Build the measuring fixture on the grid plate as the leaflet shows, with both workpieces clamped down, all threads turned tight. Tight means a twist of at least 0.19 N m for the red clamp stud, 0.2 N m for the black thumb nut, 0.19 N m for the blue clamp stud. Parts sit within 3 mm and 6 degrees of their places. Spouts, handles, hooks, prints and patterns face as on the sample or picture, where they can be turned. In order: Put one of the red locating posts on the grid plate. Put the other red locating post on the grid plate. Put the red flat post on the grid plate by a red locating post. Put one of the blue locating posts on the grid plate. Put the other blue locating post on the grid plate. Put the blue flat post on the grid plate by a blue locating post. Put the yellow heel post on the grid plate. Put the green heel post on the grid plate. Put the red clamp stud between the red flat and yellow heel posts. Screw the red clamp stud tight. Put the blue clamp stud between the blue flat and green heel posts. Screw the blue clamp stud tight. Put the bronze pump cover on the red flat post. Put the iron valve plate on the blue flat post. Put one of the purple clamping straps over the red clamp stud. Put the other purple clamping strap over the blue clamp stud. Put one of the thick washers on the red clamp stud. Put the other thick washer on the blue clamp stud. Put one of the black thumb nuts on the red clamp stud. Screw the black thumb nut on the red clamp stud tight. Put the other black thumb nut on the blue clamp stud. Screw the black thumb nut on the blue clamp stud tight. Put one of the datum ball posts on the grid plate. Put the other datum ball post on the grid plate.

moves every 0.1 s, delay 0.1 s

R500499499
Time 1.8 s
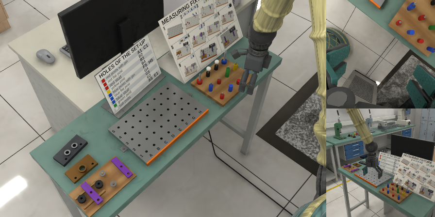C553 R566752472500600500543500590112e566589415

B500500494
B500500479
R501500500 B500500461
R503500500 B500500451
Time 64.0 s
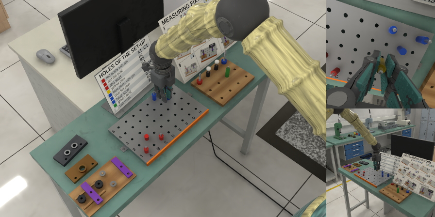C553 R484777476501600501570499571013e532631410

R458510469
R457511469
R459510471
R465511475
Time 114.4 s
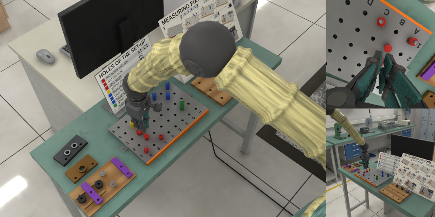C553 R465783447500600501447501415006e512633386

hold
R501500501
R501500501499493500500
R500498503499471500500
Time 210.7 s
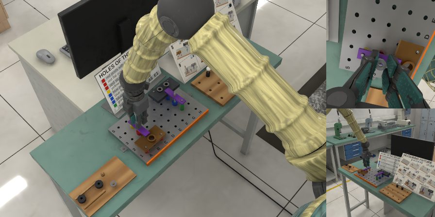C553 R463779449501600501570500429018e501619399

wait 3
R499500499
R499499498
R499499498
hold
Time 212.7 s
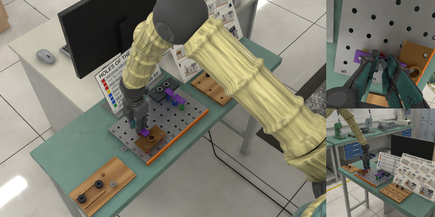C553 R462785449501600501571500430018e498624401

R500501499500500500512
hold
hold
hold
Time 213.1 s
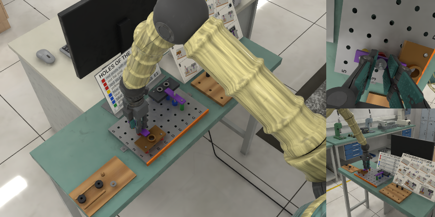C553 R462785449500600501571500430029e499624401

R501497499
R500490499
R498482495
R495477487500502500500
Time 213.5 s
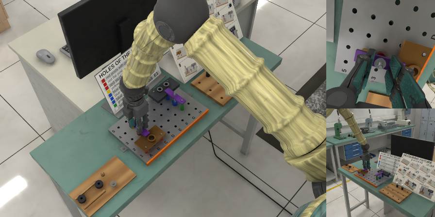C553 R462784449501600501571500430030e499623400

R491481475500504500500
R485491462500505500500
R482501454500506500500
R481508452499507500500
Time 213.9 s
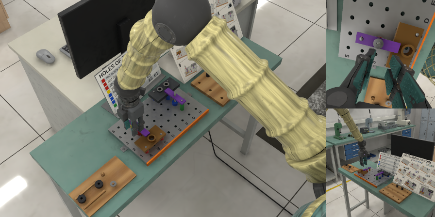C553 R458777438500600501568500426030e497616390

R481511452499507500504
R482512452500506500500e482506469
R482513452500506500500
R481514453500506500500
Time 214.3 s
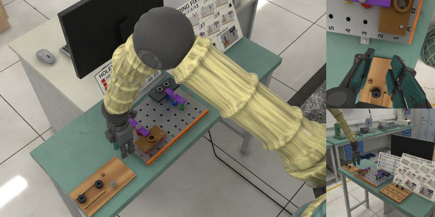C553 R449781417500600500560500420034e489618376

R482515456500506500500
R485515463499505500500
R490515473499504500500
R495513487
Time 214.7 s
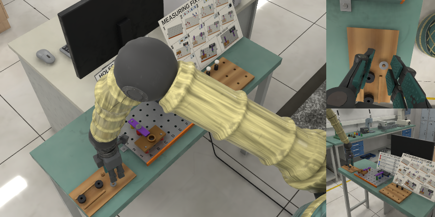C553 R441788398501600500552500415034e481623361

R499509496
R500504499
hold
hold
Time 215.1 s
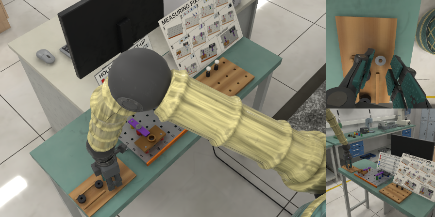C553 R440792395501600500551500414034e479626360

hold
R500505501
R501510502
R501510501
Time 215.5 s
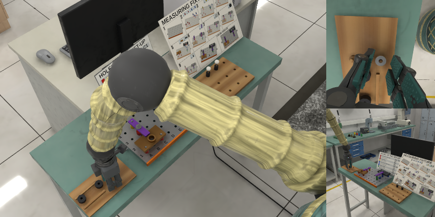C553 R440793395501600500551500414034e479627360

R500507500
R501505499
R501503499
R500502500
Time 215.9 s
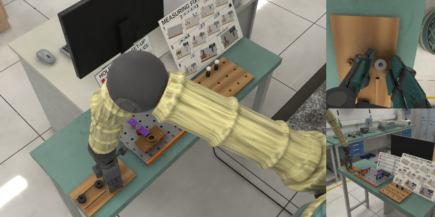C553 R440796395501600500551500414034e477630362

hold
R500500500500500501466
hold
R499499499
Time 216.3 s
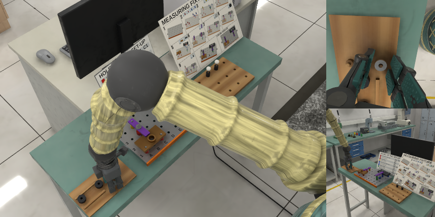C553 R440797395500600500551500414029e477630362

hold
hold
hold
R501495500
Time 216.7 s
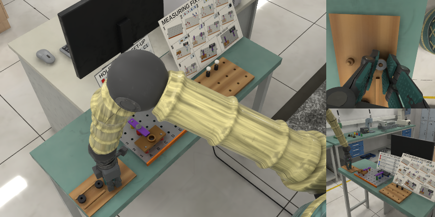C553 R440797395500600500551500414018e478630362

R501488500
R504482506500499500500
R511480516500498499500
R517480528500498499500
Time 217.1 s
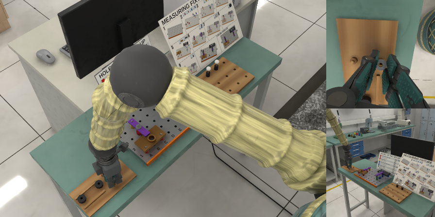C553 R441791397500600500552500414018e479626362

R523483537500497500500
R527486543500497500500
R529488544500496500500
R528489544500496500500e522490536
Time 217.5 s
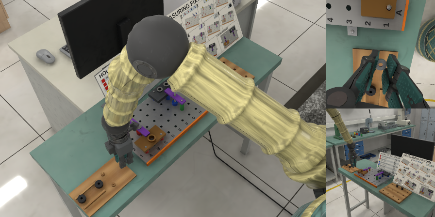C553 R452784413500600500556500417018e487619373

R527490543501497499500e522492534
R528491544501497499500e521494532
R528491544500496500500
R529491545500496500500
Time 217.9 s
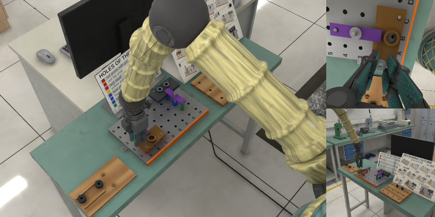C553 R465780433500600500560500420018e497615389

R529492544501497500500
R528492543501497499500
R527492543500496499500
R527492544500496500500
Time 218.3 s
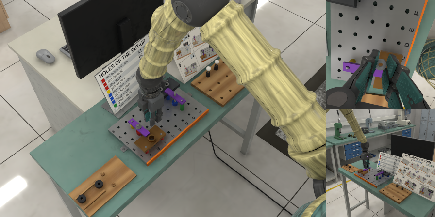C553 R477776453500600500564500424018e508614402

R528493544501497500500
R527493544501497500500
R528494543500496499500
R525496539501497500500
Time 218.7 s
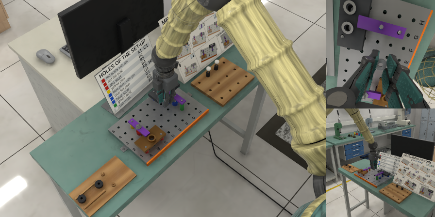C553 R490773472500600500569500427018e519614414

R519499531501498500500
R512503520e511506514
R506507509
R502507501
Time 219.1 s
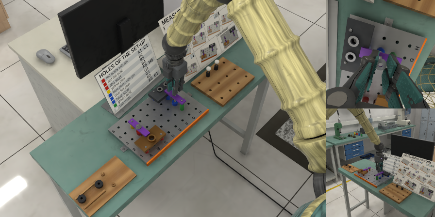C553 R498774484501600500571500429018e527616423

hold
R500500499500499500500
hold
R500499499500500500500
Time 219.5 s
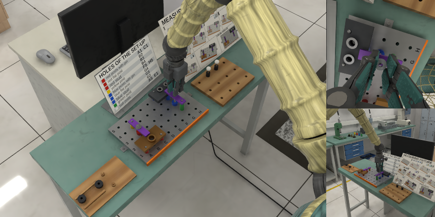C553 R498775484501600500571500430018e527618424

R499499499
R499500499
R499502499
R498504499
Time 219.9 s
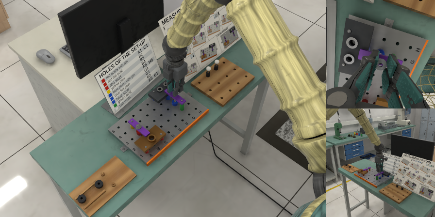C553 R498775484501600500571500430018e527618424

R499505499
R500506499
R500507499
R500508500
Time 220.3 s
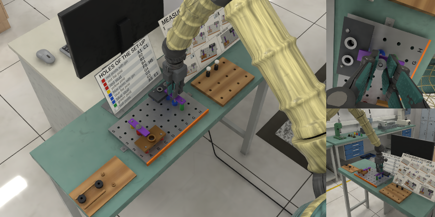C553 R497778484501600500571500430018e526619425

R500509500
R500508499
R500504499
R501501500
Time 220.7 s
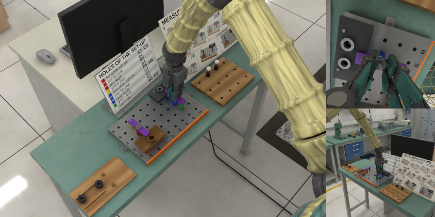C553 R497781484501600500571500430018e525622427

hold
hold
R500501500500500500512
hold
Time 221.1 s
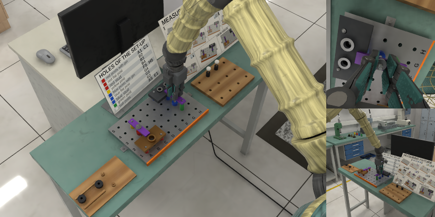C553 R497781484500600500571500430017e526622427

hold
hold
R499497499
R499490499
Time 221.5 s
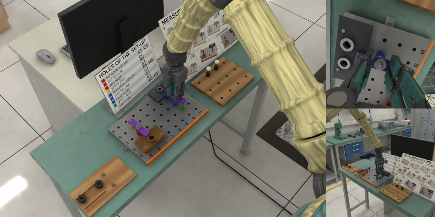C553 R498781484500600500571500430030e526622427

R495483494500496500500
R489478486500490500500
R482481475500482500500
R474488465500475500500
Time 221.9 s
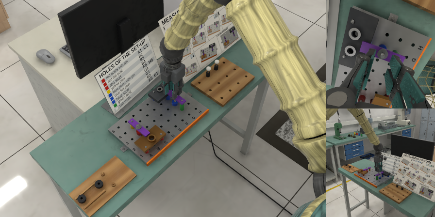C553 R494774480500600500578500438030e526617424

R470495461500471500500
R469499460500470500500
R469501459500469500500
R469503458500469500500
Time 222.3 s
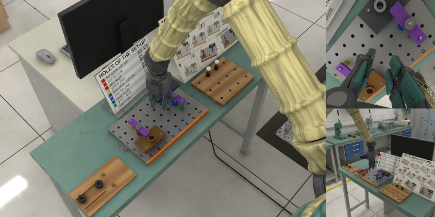C553 R481772463500600501597500478030e523613417

R469504459500470501512e491501492
R468504459499470501500e491503493
R468505459499470500500e487504491
R468505459500470500500e485505491
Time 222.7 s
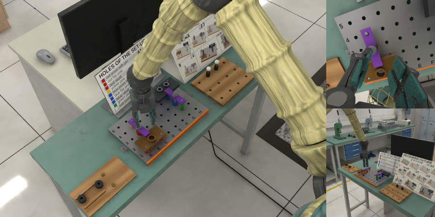C553 R467774445500600500597500525042e517613412

R469506459500470501500
R469507458500469501500
R469507459500470500500
R470507460500470500500
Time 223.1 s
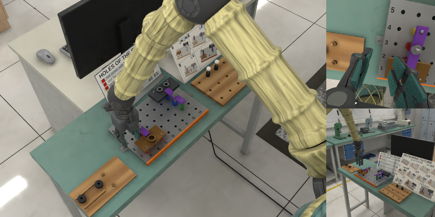C553 R453777427500600501575499566042e510615407

R470508460499470501500
R469509460499470501500
R469510460500470500500
R470511460500471500500
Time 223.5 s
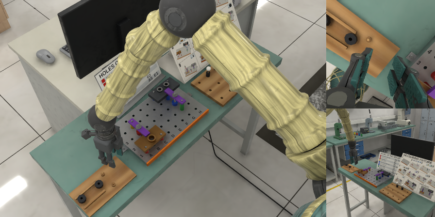C553 R439781410500600501537500593042e502620402

R473513464500474501500e484519495
R478516471500478501500
R486517481500486501500
R494515491499494501500
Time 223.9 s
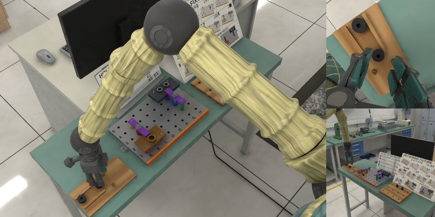C553 R428788395500600501501499600042e494628398

R498510498
R501504500500500500500
R501501500
hold
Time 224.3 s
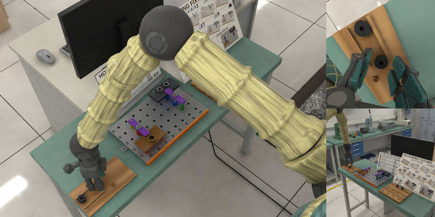C553 R427792394500600500498500600042e491632398

hold
R500498500500490500500
R501496501500480500500
R502494501500469500500
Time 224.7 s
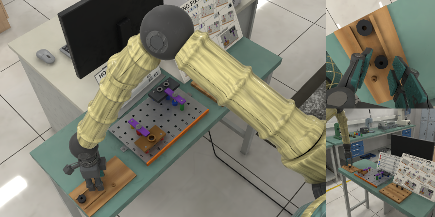C553 R427791394500600500488500599042e491633399

R502494502500462500500
R501497501500462500500
R500500500500467500500
R500505500500479500500
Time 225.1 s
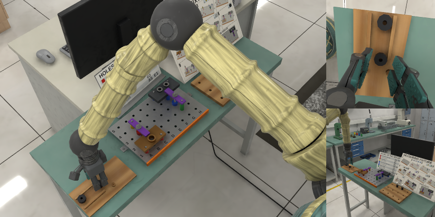C553 R428790395500600500438500579042e497634408

R500509500500492500500
Re499506503
R500502500
hold
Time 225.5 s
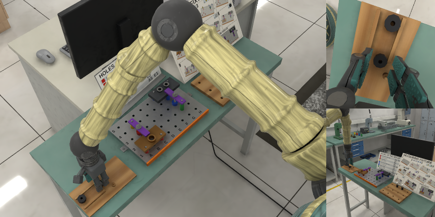C553 R428792395500600500429500570042e497638411

hold
R500497499500490500500
R500495499500479500500
R500494500500468501500
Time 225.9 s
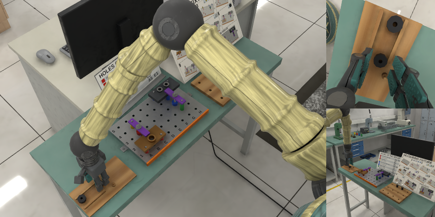C553 R428792395501600500422500562042e498638412

R500494500500461501500
R500495500500461500500e512510520
R500499500501466500500e509512517
R500505500500479500500
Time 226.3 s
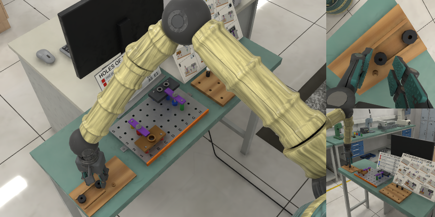C553 R428789395500600500401500512042e503641420

R500509500500492500500
R500506500
R501502499
hold
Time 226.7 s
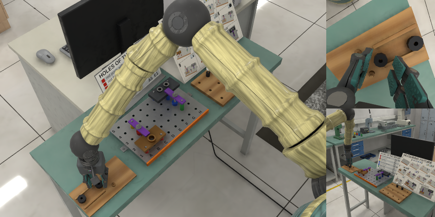C553 R428792395500600501400500498042e503645422

hold
R500505500
R500510498
R500510498
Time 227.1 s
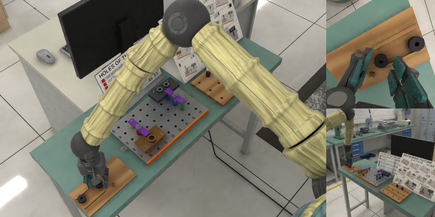C553 R428794395500600501400500499042e503645422

R500506499
R500504500
R500503500
hold
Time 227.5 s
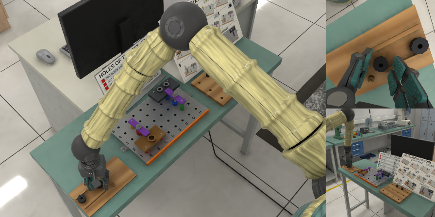C553 R428797395500600501400500499042e501647421

hold
R501500499500501500460
R501500499500501500460
R500500500500500500460
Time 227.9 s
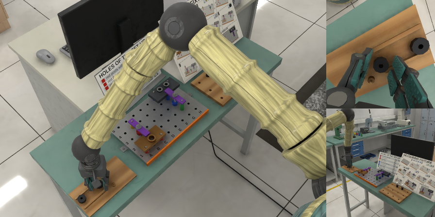C553 R428797395500600501400500500035e501648421

hold
R500498500
R500492500
R501484500
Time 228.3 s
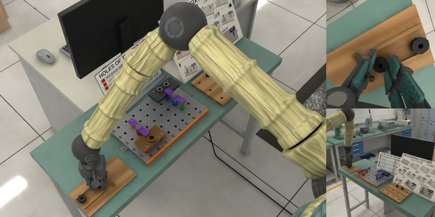C553 R428796395500600501400500499026e501648421

R504478505500498500500
R508475513500495500500
R515477526500492500500
R522480536500489500500e537493529
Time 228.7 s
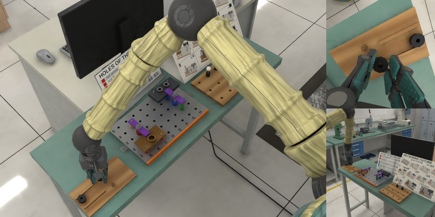C553 R431787399500600501400500494026e507642424

R526484540500488499500e541497532
R526486542500487499500
R526488541500486500500
R526488541500487500500
